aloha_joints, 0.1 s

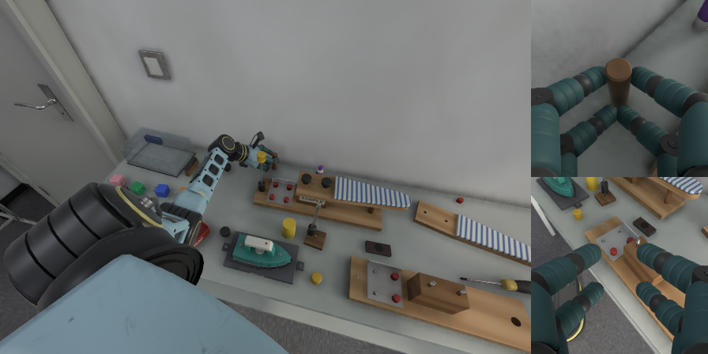R joints 3 79 -12 106 133 -63 11, 432 -251 1054, 15 84 -53, 98 -17 0, 26, tips 19 -21 131, 19 21 131, -19 22 131, -19 -22 131. L joints 14 24 24 64 62 -57 25, 578 461 858, 75 -26 -60, -33 -95 0, 15, tips 18 15 131, 19 -16 131, -19 -8 130, -19 4 130. Torso joints 775. Base. Head 43 49. Camera 110 53 1473, 48 45 -75, 68 -73 0
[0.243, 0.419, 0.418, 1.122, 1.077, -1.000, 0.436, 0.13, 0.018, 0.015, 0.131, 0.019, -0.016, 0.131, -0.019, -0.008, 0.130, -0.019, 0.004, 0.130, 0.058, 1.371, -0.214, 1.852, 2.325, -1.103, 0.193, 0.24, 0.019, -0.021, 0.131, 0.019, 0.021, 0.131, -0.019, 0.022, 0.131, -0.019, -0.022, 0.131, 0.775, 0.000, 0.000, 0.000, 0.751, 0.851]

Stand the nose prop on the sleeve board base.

[0.237, 0.440, 0.417, 1.183, 1.071, -1.049, 0.486, 0.00, 0.018, 0.002, 0.126, 0.019, 0.002, 0.123, -0.019, 0.008, 0.122, -0.019, -0.011, 0.121, 0.057, 1.371, -0.213, 1.852, 2.326, -1.103, 0.192, 0.24, 0.019, -0.021, 0.131, 0.019, 0.021, 0.131, -0.019, 0.022, 0.131, -0.019, -0.022, 0.130, 0.775, 0.000, 0.000, 0.000, 0.748, 0.851]
